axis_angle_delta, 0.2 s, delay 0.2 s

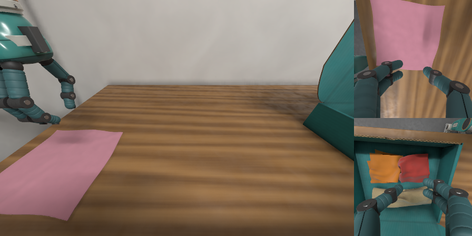R 354 -542 943, 1 0 -100, -11 99 0, 37, tips 0 -28 146, 12 26 146, -12 26 147. L 402 239 933, 0 0 -100, 100 0 0, 38, tips 0 28 145, 12 -27 146, -12 -27 147. Base. Head 0 35. Camera 196 0 1055, 82 0 -57, 0 -100 0

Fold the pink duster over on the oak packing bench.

right position: 0.4 6.2 1.2; rotation: 0.02 0.00 1.00 7.1; gripper: 3.8; thumb: 0.0 0.0 0.0; index: 0.0 0.0 0.0; middle: 0.0 0.0 0.0
left position: -0.1 0.9 -0.2; rotation: 0.03 1.00 -0.02 0.5; gripper: 3.8; thumb: 0.0 0.0 0.0; index: 0.0 0.0 0.0; middle: 0.0 -0.1 0.0
base: 0.0 0.0 0.0
